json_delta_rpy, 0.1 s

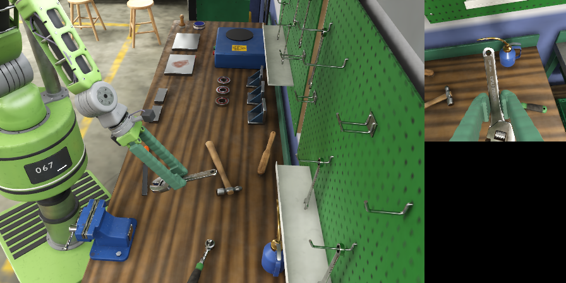R 613 235 326, 38 42 -82, 72 -69 -2, 20. Camera 1223 -175 1093, -57 50 -66, 66 75 0

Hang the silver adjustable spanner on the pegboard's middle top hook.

{"arm": {"position": {"x": 13.5, "y": -5.4, "z": 19.1}, "rotation": {"roll": 1.0, "pitch": -1.4, "yaw": -0.2}, "grip": 0.00}}
